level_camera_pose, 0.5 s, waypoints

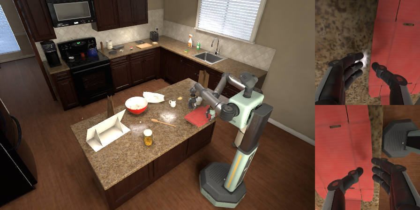R 584 1343 1593, -7 99 8, 63 11 -77, 19, tips 0 -19 145, 23 18 147, 0 18 147, -23 18 147. L 427 1346 1790, 6 99 -9, 63 -10 -77, 19, tips 0 19 145, 23 -18 147, 0 -18 146, -23 -18 147. Base. Camera 2303, 0 59 81, 100 0 0
R646836648493599508563511423019t500500500i500500500m500500500r500500500 L607836698506599491563490423019t500500500i500500500m500500500r500500500 B500500500

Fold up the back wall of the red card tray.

R646843647493599508563511423020t500499500 L607843697506600492563490423020t500501500
